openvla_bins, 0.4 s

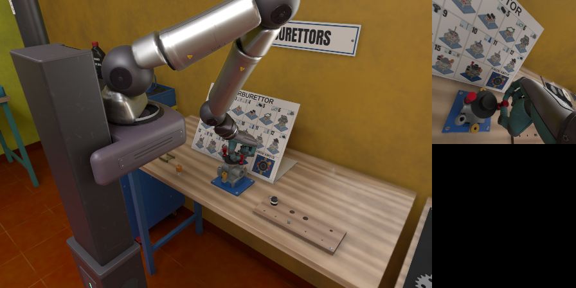R 88 55 1013, 3 87 49, 88 -25 40, 3, tips 15 34 107, 19 59 109, 6 45 63, -10 43 56, -22 42 51. Base. Camera 657, -2 -87 -48

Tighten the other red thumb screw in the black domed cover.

128 128 128 128 128 128 24 124 107 138 124 149 141 128 128 128 128 128 128 128 128 128 128 128 128
